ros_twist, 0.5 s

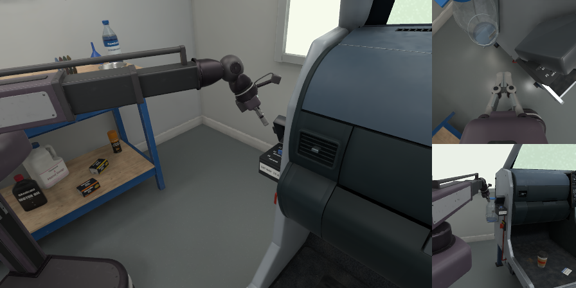R 822 334 913, 53 0 -85, 11 -99 8, 0. Camera 759 -345 1270, -12 83 -54, 99 10 -5

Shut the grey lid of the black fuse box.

twist: {linear: {x: 0.111, y: -0.033, z: 0.031}, angular: {x: -0.28, y: -0.23, z: 0.00}}
gripper: {position: 0.000}
